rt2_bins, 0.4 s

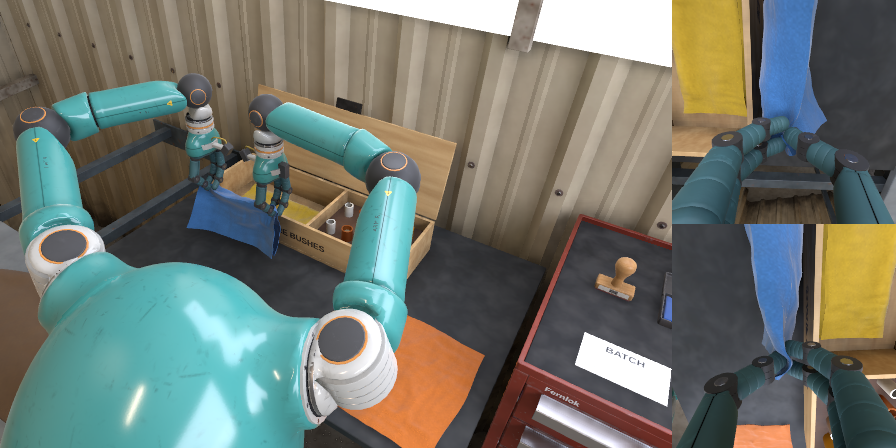R 493 90 134, -1 0 -100, 98 -21 -1, 0, tips 0 -6 143, 12 7 145, -12 7 146. L 531 279 132, -1 0 -100, -98 21 1, 0, tips 0 9 143, 12 -3 146, -12 -5 144. Base. Camera -280 -339 789, 74 27 -62, 36 -93 2

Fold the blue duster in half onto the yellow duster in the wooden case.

0 163 122 121 128 128 128 255 128 128 128 128 128 128 128 128 128 162 121 121 128 128 128 254 128 128 128 128 128 128 128 128 128 128 128 128
